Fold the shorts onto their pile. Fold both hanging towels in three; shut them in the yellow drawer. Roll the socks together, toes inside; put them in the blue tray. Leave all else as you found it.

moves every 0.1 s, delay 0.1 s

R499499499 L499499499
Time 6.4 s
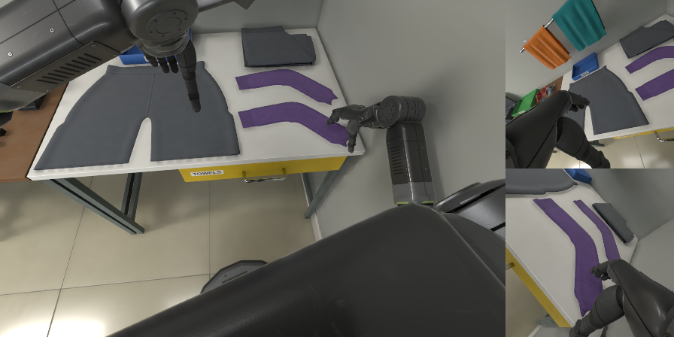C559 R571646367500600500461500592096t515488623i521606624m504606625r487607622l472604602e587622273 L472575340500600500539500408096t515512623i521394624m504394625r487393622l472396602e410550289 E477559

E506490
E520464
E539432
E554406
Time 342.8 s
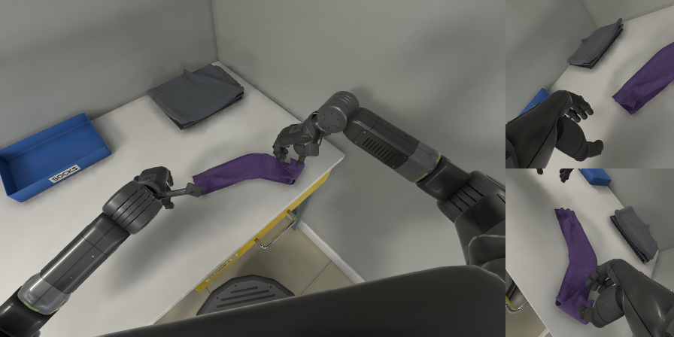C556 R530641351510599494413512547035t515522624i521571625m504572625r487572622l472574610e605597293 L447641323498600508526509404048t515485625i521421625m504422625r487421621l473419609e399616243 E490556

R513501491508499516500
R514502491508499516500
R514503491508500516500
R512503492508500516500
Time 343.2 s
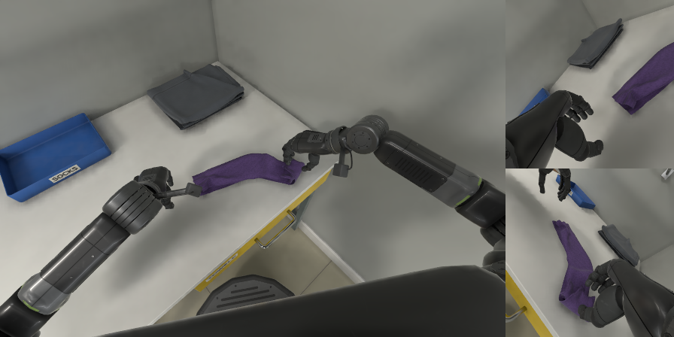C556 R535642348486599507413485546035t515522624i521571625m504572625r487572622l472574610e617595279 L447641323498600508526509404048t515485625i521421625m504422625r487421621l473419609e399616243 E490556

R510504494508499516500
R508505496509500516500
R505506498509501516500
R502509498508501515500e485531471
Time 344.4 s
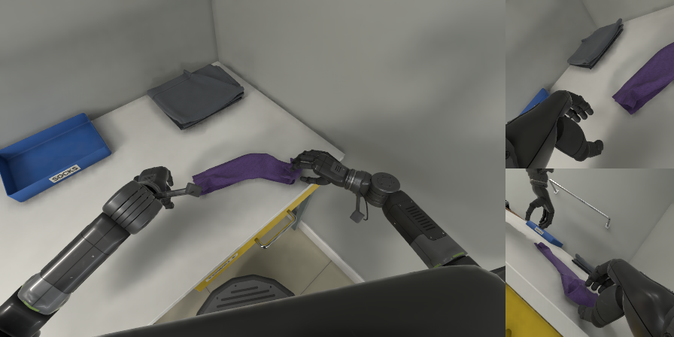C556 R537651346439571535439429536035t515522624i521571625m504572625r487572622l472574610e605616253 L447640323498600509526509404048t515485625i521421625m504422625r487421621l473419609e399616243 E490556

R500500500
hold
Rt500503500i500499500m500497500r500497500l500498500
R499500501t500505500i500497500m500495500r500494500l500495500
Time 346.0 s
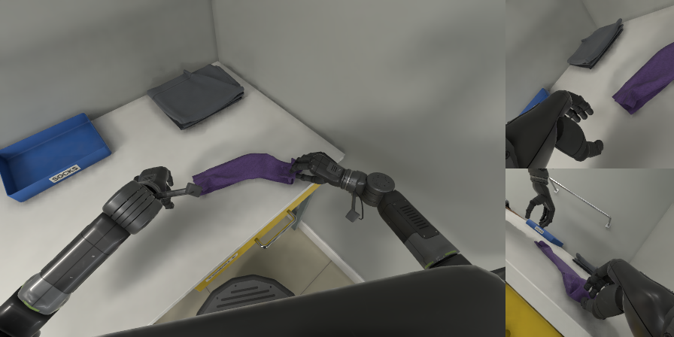C556 R536653348439571535439429536007t515536625i521561625m504554626r487550622l472553610e603617254 L447640323497600509526509404048t515485625i521421625m504422625r487421621l473419609e399616243 E490556

Rt500507499i500495500m501493499
Rt500508499i500493499
Rt500504499i500492499m501496498
Ri500493499m500496498
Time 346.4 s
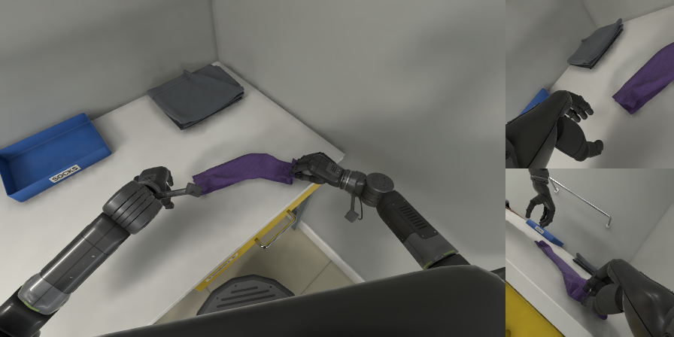C556 R535654348439571535439429535002t515538626i521557626m504551627r487547621l472550609e603618254 L447640323498600509526509404048t515485625i521421625m504422625r487421621l473419609e399616243 E490556

Ri500492499
Ri500492498
Rt501508498i500496499
Rt501513496i499494498m501494497
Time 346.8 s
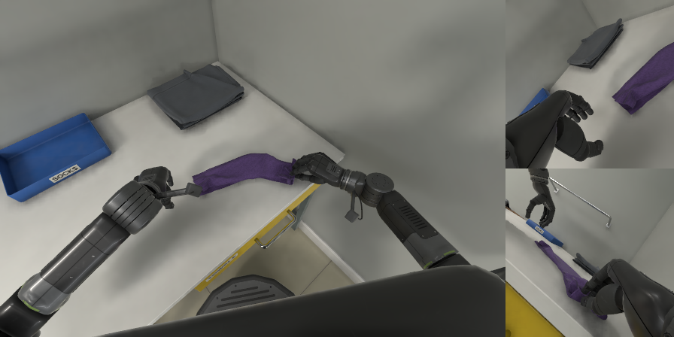C556 R535654348438571535439429536000t515537626i522553626m504551627r487547621l472550609e603618254 L447640323498600509526509404048t515485625i521421625m504422625r487421621l473419609e399616243 E490556

Rt501517495i499493497
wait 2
Rm500493497
R499498501499500498500t502520493i499489496m500492496
R498497501498500496500t502525490i498486495m501490495
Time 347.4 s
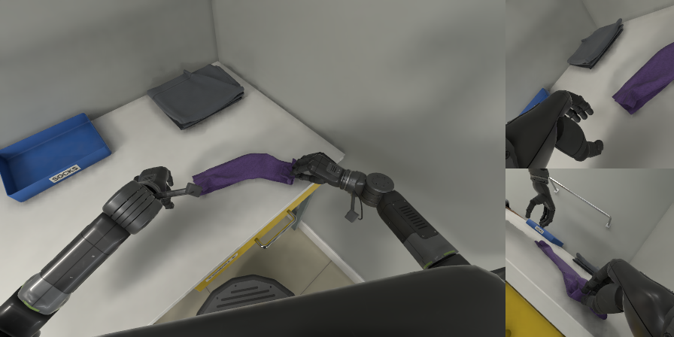C556 R535654348439571535439430536000t515539626i522554626m504551627r487547621l472550609e603618254 L447640323498600509526509404048t515485625i521421625m504422625r487421621l473419609e399616243 E490556

R498495501496499492500t502525489i498486494
R497492502494499489500t502525489i498485494
R496490503492499486500
R494491502491499484500
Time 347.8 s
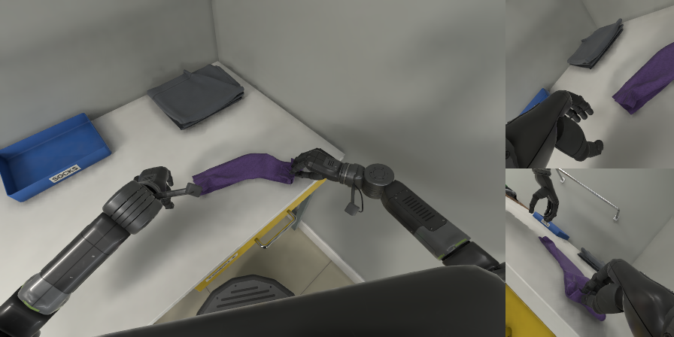C556 R535652348448581529430441540000t515540625i521553626m504550627r487547621l472550609e609612259 L447640323497600509526509404048t515485625i521421625m504422625r487421621l473419609e399616243 E490556

R494490502491499483500
R494491502490499483500
R494492503490499484500
R494492503491499483500
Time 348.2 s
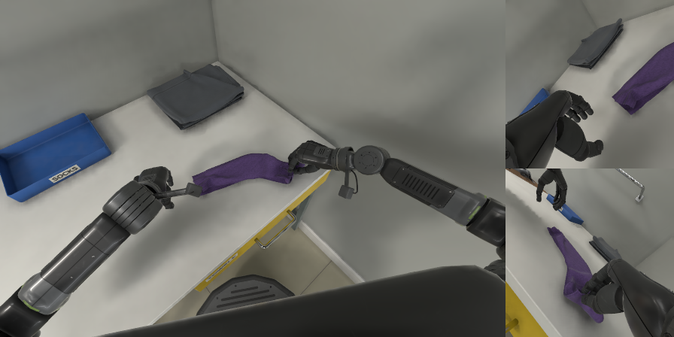C556 R533649348470594516417466545000t515540625i522553626m504550627r487547621l472549609e619595274 L447640323497600509526509404048t515485625i521421625m504422625r487421621l473419609e399616243 E490556

R493493503491499483500
R492493504491499483500
R491494505491499483500
R490494505491499482500
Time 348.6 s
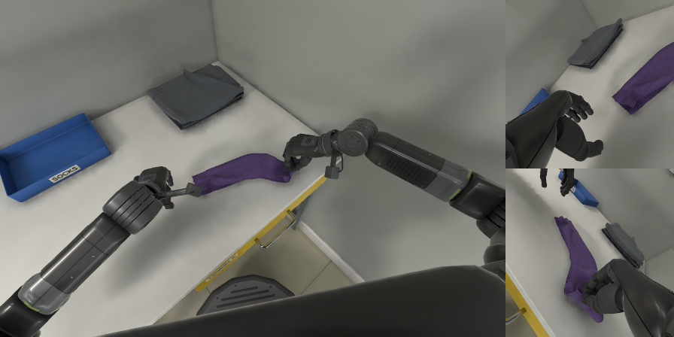C556 R531647349494600503411494546000t515540625i522553626m504550627r487547621l472549609e614593286 L447640323497600509526509404048t515485625i521421625m504422625r487421621l473419609e399616243 E490556

R490495504492498483500
R490496504492498483500
R489498504492498482500
R488499504492497482500
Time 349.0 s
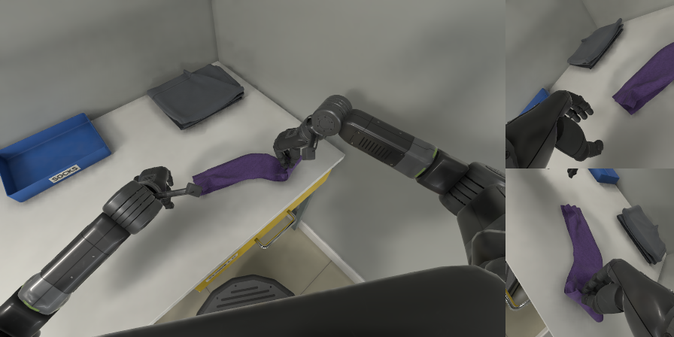C556 R528645351520598490412522543000t515540625i522553626m504550627r487547621l472549609e604594298 L447641323497600508526509404048t515485625i521421625m504422625r487421621l473419609e399616243 E490556

R488500504492497483500
R487501504492497483500
R486501504493496482500
R484501504493496482500
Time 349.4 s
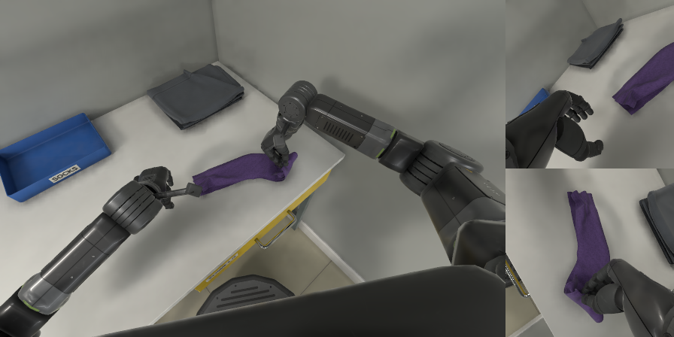C556 R524645352545587480420549535000t515540625i522553626m504550627r487547621l472549609e588593310 L447641323497600508526509404048t515485625i521421625m504422625r487421621l473419609e399616243 E490556

R481502505493496483500
R479504506494495484500
R476507506495494485500
R475510506496494488500
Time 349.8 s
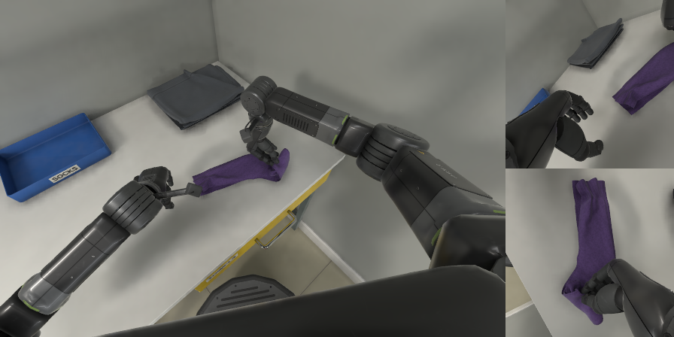C556 R517647355566571476433570523000t515540625i522553626m504550627r487547621l472549609e568590318 L447641323497600508526509404048t515485625i521421625m504422625r487421621l473419609e399616243 E490556

R480509505498495491500
R488505503499497495500
R495502501500498498500
hold
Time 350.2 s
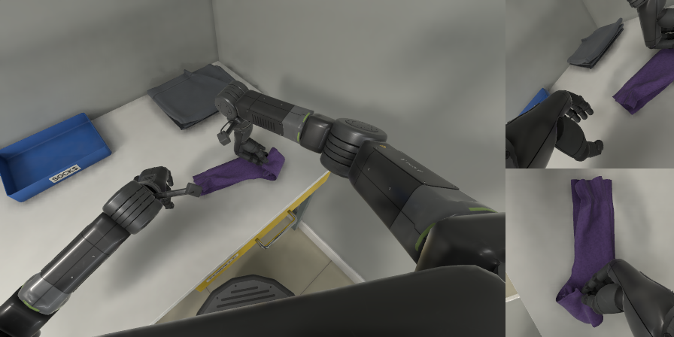C556 R510650357576561478441579517000t515541625i522553626m504550627r487547621l472549609e549588320 L447641323498600508526509404048t515485625i521421625m504422625r487421621l473419609e400616243 E490556

hold
hold
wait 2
R498500499500500501500
R495501500500499502500
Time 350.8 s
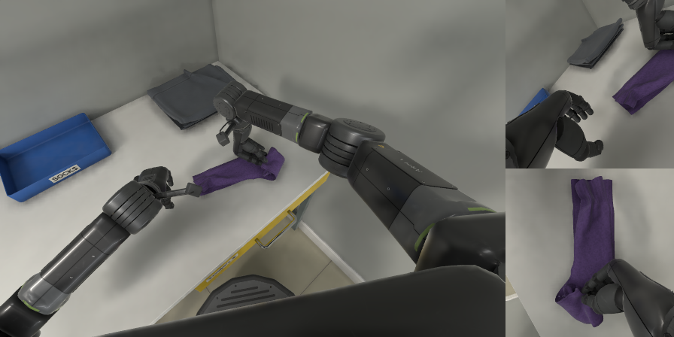C556 R510650357576562479441579517000t515541625i522553626m504550627r487547621l472549609e548588320 L447641323498600508526509404048t515485625i521421625m504422625r487421621l473419609e399616243 E490556

R493502501501499503500
R494501501501499502500
R496500500
hold
